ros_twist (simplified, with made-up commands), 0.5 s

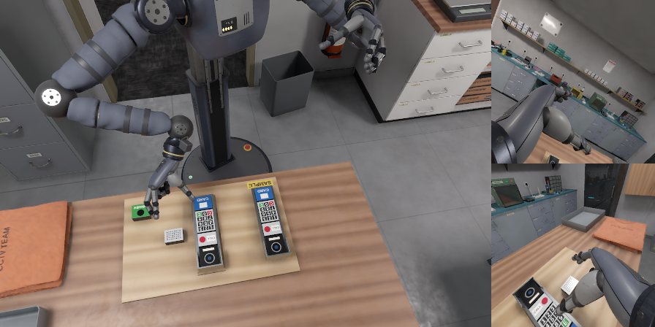R 424 -403 165, 63 -3 -78, -5 -100 0, 96, tips 15 -10 124, 24 103 125, 6 103 125, -10 40 66, -21 39 60. L 498 50 554, 21 -95 -23, -96 -16 -24, 96, tips 15 12 123, 21 -106 124, 4 -106 125, -13 -107 122, -28 -104 102. Camera 871 -458 1011, -45 30 -84, 54 84 1

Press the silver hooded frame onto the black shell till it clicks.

right_twist: {linear: {x: -0.022, y: -0.021, z: 0.021}, angular: {x: 0.01, y: -0.24, z: 0.13}}
right_gripper: {position: 0.096}
right_thumb: {thumb_x: 0.000, thumb_y: 0.000, thumb_z: 0.000}
right_index: {index_x: 0.000, index_y: 0.000, index_z: 0.000}
right_middle: {middle_x: 0.000, middle_y: 0.000, middle_z: 0.000}
right_ring: {ring_x: 0.000, ring_y: 0.000, ring_z: 0.000}
right_little: {little_x: 0.000, little_y: 0.000, little_z: 0.000}
left_twist: {linear: {x: 0.000, y: 0.000, z: 0.000}, angular: {x: 0.00, y: 0.00, z: 0.00}}
left_gripper: {position: 0.096}
left_thumb: {thumb_x: 0.000, thumb_y: 0.000, thumb_z: 0.000}
left_index: {index_x: 0.000, index_y: 0.000, index_z: 0.000}
left_middle: {middle_x: 0.000, middle_y: 0.000, middle_z: 0.000}
left_ring: {ring_x: 0.000, ring_y: 0.000, ring_z: 0.000}
left_little: {little_x: 0.000, little_y: 0.000, little_z: 0.000}
